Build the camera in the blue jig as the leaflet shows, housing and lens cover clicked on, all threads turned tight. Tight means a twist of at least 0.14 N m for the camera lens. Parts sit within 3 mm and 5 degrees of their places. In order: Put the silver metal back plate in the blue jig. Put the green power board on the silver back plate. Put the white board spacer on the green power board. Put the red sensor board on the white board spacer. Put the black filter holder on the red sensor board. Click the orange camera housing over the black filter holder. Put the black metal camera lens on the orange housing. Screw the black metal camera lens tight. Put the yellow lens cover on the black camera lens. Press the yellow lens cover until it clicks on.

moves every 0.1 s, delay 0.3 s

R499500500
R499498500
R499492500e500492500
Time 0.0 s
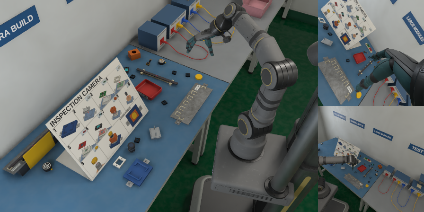C548 R540698503500600500403500523081t513490603i518589604m503590605e590658426

R499483501e500483500
R499473501e500475501
R499466501e500471501
R500466501e500470501
R500467500e500470500
R500470500e500470500
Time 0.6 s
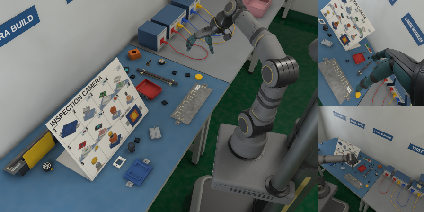C548 R540694503500600500403500523081t513490603i518589604m503590605e590654426

R499470500e500470500
R499470501e500470500
R499471501e500470500
R499475501e500470500
R499482500e500476499
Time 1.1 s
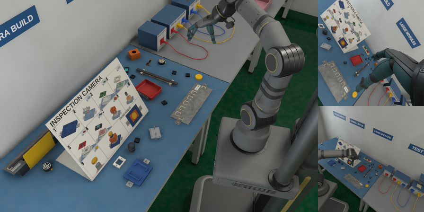C548 R540681503500600500403500523081t513490603i518589604m503590605e590643426

hold
hold
hold
hold
B500501498
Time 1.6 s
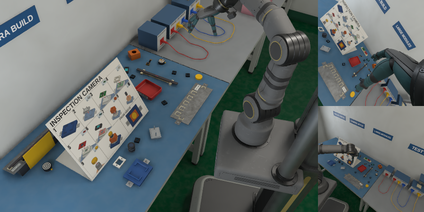C548 R540672503500600500403500523081t513490603i518589604m503590605e590633426

R500500501 B503504489
B508509472
B514515454
B517519440
B519521433
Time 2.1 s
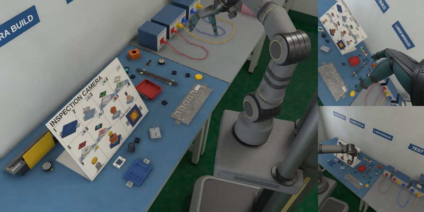C548 R541672503500600500403500525081t513490603i518589604m503590605e589632425

B519521432
B518519439
B514515452
B508510470
hold
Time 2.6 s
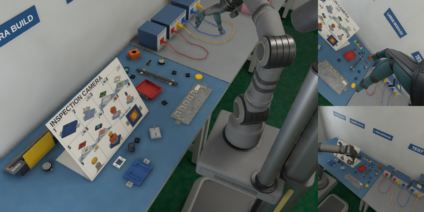C548 R547672507500600500411500545081t513490603i518589604m503590605e579632421

hold
hold
hold
hold
R493508494500498500500t500504501i500496501m500496500
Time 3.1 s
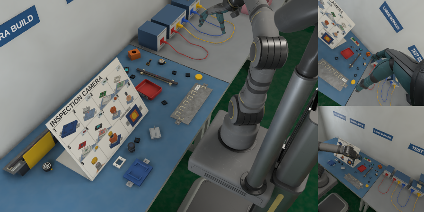C548 R550672509500600500414500551081t513490603i518589604m503590605e574632420

R486518487500495500500t500510501i500490501m500490500
R475533477500491500500t500511501i500488501m500488500
R466545469500487500500t500506500i500495500m500495500
R461553464500485500500t500504500i500497500m500495500
R459558462500484500500t500506500i500496500
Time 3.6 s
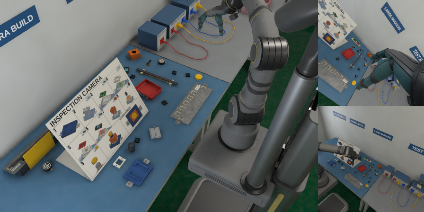C548 R548675507500600500413500549073t513496605i518581606m503583605e574632419

R458560462500484500500t501525499i500484500m500491500
R458562463500484500500t500506500i500497500m500498500
R459562464500484500500t500495500i500504500m500501500
R459563465500484500500
R459563464499484500500
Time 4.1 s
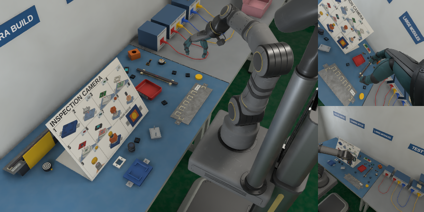C548 R533695493500600500405500531045t513513605i518569606m503573605e575633413

R459562463499484500500
R459560461500484500500
R458557458500484500500
R457555455500484500500
R457552453500484500500
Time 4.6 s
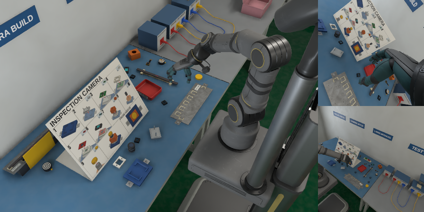C548 R517719479500600500401500510059t513504605i518576606m503576605e575632419

R459551454500484500500
R463550457500485500500
R472543468500488500500
R482534479500491500500e476513533
R491521489
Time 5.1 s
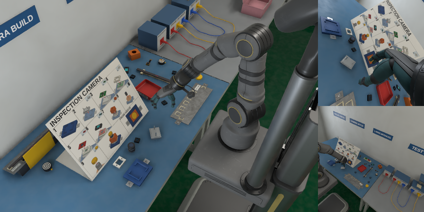C548 R501740462500600500401500489060t513503605i518576606m503576605e566633432

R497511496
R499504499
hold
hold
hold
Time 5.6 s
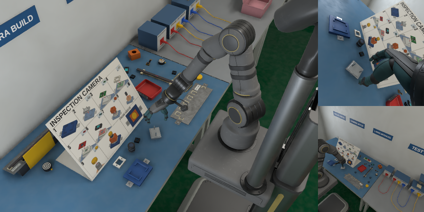C548 R496751455500600500402501480060t513503605i518576606m503576605e557637444

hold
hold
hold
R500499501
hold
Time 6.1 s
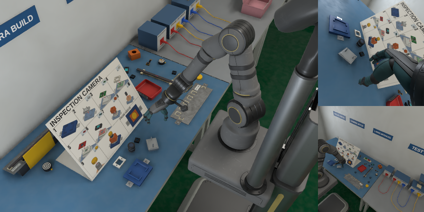C548 R496751455500600500402500480060t513503605i518576606m503576605e557637444

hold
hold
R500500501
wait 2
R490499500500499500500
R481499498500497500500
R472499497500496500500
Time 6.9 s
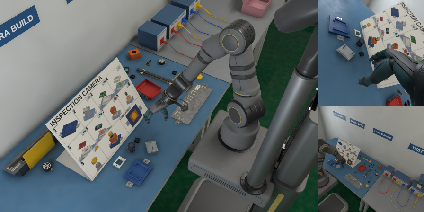C548 R496751455500600500402500480060t513503605i518576606m503576605e557637444

R470499496500496500500
R477499498500497500500
hold
hold
R498499500
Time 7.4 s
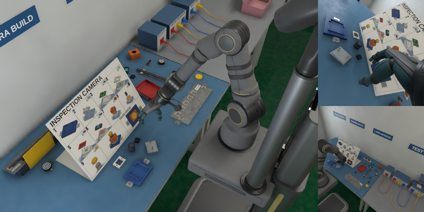C548 R488751454500600500403501476060t513503605i518576606m503576605e554639446

hold
hold
B499501500
B492506500
B481516500
B470524500
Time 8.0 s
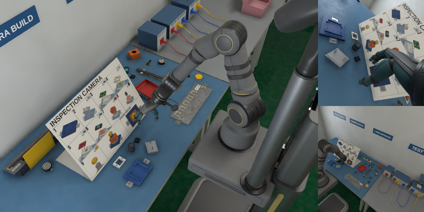C548 R486750454500600500403500475060t513503605i518576606m503576605e552639447

B467527500
B473522500
B486512500
hold
R499501504499500500500
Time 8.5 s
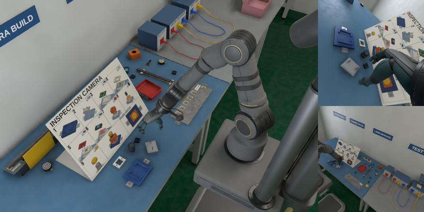C548 R491750439500600501403500475060t513503605i518576606m503576605e557639435

hold
hold
hold
hold
hold
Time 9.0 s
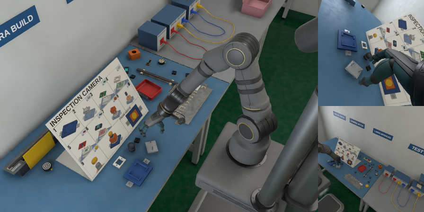C548 R492750437500600500403500475060t513503605i518576606m503576605e558639430

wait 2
R499508498
R497517495
R495530491
R494539488
R495542489
R497540492e466523507
R499532496e470518500
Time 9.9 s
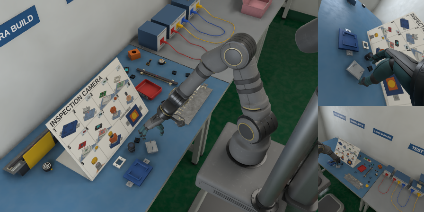C548 R491754436500600500403500475060t513503605i518576606m503576605e556641433

R499523499e476513496
R500513501
hold
R501503501
Ri500500499
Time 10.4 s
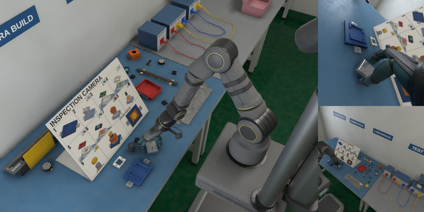C548 R490768433500600500403500475060t513503605i518576606m503576605e545649437

Rt500499499
hold
hold
hold
hold
hold
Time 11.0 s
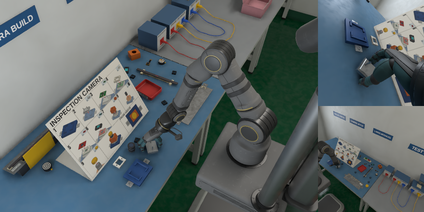C548 R490769433500600500403500475060t513503604i518575605m504576605e543650436

R501499501m499501501
R501496501t500499501e501497495
hold
hold
Rt500501500m500499500
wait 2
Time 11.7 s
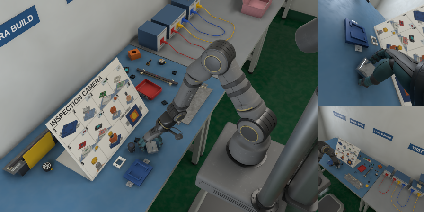C548 R490769433500600500403500475062t513502605i518576605m503577605e544649435

hold
Rt500502500i500495501m501497500
Rt500504500i500493501m501495500
Rt500504500i500494500m500495500
Rt500504500i500496500m500495500
Rt500504500i500496500m500495500
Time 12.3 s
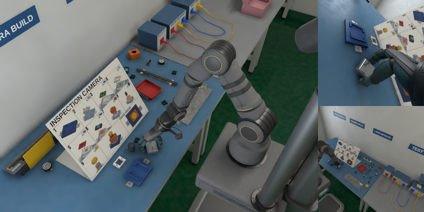C548 R490768433500600500403500475058t513504605i518573605m503574606e544649435

Rt500504500i500495500m500495500
Rt500504500i500495500m500495500
Rt500504500i500495500m500494500
Rt499500500i500500499m500494500
Rt500503500i500498500m500499500
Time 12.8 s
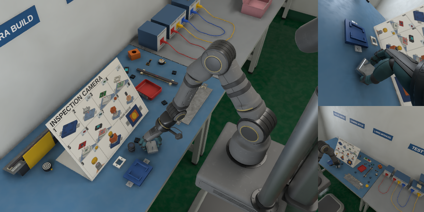C548 R490768433500600500403500475044t513510605i518566605m504567606e544649435

Rt500512499i500493499m500498499
Rt501521497i500488498m500495498
Rt501522496i499487497m500493498
Rt502522496i499485497m500492498
hold
Rm500492498
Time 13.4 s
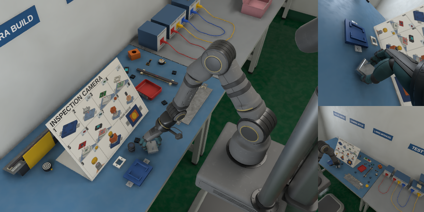C548 R490768433500600500403500475039t513512605i518563605m503564605e544649435

hold
hold
R500490500
R500480500
R499462499500504500500
R497448496500508500500
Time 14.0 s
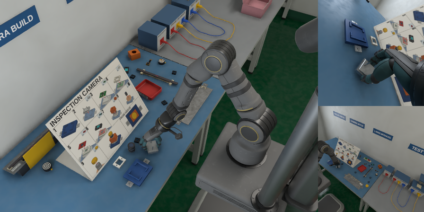C548 R490768433500600500403500475039t513512605i517563605m503563605e544649435

R491440489500515500500
R485439481500520500500
R481447475500522500500
R479456472500522500500e525487476
R478469470500520501500e514493487
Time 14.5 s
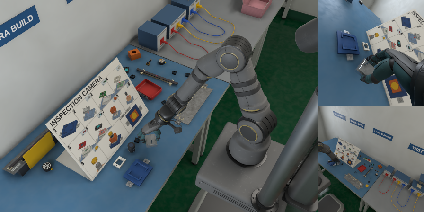C548 R489753431500600500401500484039t513512605i517562605m503563605e553641429

R478479470500518501500e504498493
R480491471500516501500e493502495
R483502472499515500500
R486515472499515500500
R487525471500517501500
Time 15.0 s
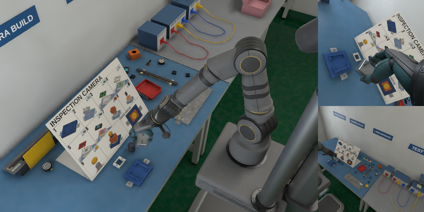C548 R481739420500600500401500510039t513512605i517562605m503563605e562635419

R490540468500521501500
R494550466500524501500
R499552473500524501500
R503546484500520501500
R504531494500514501500
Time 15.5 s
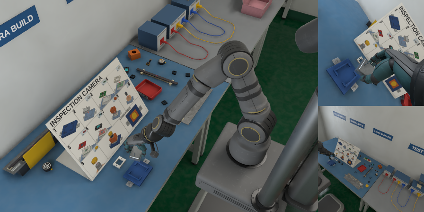C548 R476747409501600500405501532039t513512605i517562605m503563605e552639420

R504517499
hold
Rt501522495
hold
hold
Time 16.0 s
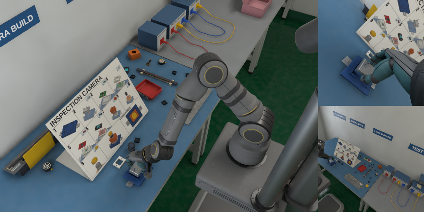C548 R476761403500600500414500552039t513512605i517562605m503563605e536650422

hold
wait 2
R500503502500500495500
R500506503501500491500
R500508503501500491500
R500507503
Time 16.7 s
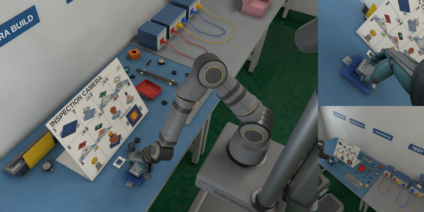C548 R477761403500600500415500552039t513512604i517563605m503563605e536650422

R500505502
hold
R497500500
R495499499
R495500499
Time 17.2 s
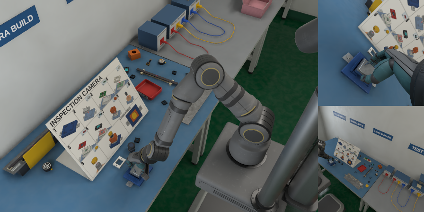C548 R477764404508600501415507552039t513512604i517563605m503563605e534652422

R497501500500500501500
R499502501500500503500
R501503501499500505500
R503503501499500507500
R503503501499500507500
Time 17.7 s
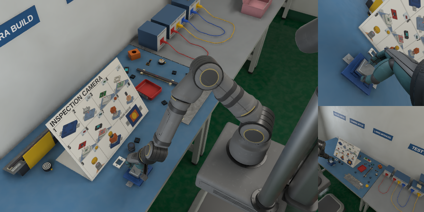C548 R476764404508600501415507552039t512511604i517562605m503562605e533653422

R503502501
hold
hold
hold
hold
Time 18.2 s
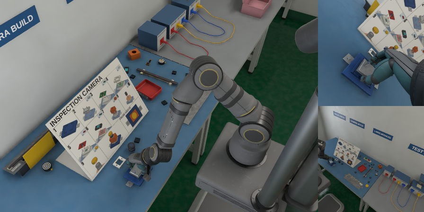C548 R476765404501600500415501552039t512511604i517561605m503562605e533653422

Rt501518498i500490498m501496499
Rt500506500i500497500m500498500
Rt500499500i500501500m500501500
Rt500499500i500501500
Rt500498500i500501500m500502500
R500500501t500498500i500502500m500502500
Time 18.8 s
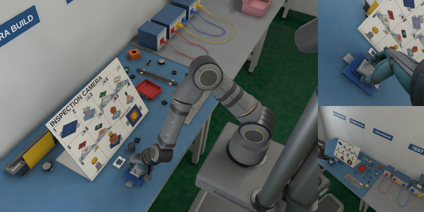C548 R476765404500600500415500552040t512510605i518562606m503563606e533653422

Rt500495500i500507500m500507500
Rt500495500i500509500m500508500
Rt500498500
hold
Rt501501500
hold
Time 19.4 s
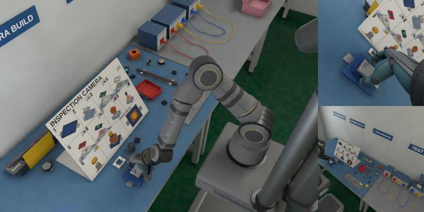C548 R476765404500600500415500552054t512504605i518571606m503571606e533653422

hold
R501491500t500501500
R501480501
R502463504
R503452510
R509456529500499500500
R515467549
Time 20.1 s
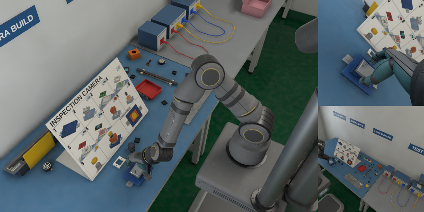C548 R477762404500600500415500552055t513505605i518573606m503573606e534652421

R520482567
R522491577500499500500
R522496581
R521498582500499500500
R521499582
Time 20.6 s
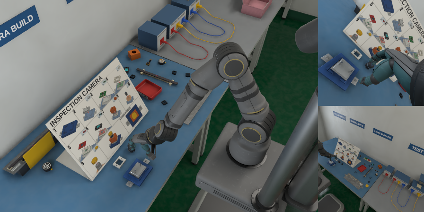C548 R480749418500600500414500551055t513506605i518573606m503573606e549641421

R520500582
R520500582500499500500
R519500582
R519500583
R519500581
